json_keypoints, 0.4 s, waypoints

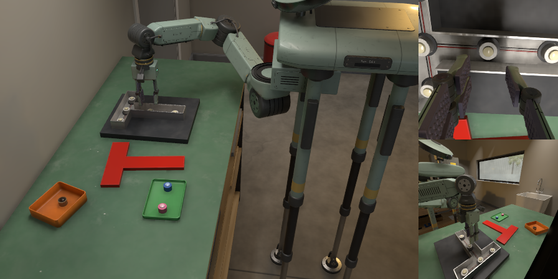R 662 -35 99, 0 1 -100, -100 -7 0, 40. Base. Camera 217 1263 943, 13 -78 -61, -99 -16 -1
{"arm": {"points": [661.7, -35.4, 218.5, 691.7, -32.7, 98.6, 632.0, -36.7, 98.5]}, "base": [0.0, 0.0, 0.000]}

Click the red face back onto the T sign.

{"arm": {"points": [655.5, 4.3, 218.5, 686.6, 16.0, 98.6, 624.5, -6.5, 98.5]}, "base": [0.1, 0.2, 0.000]}
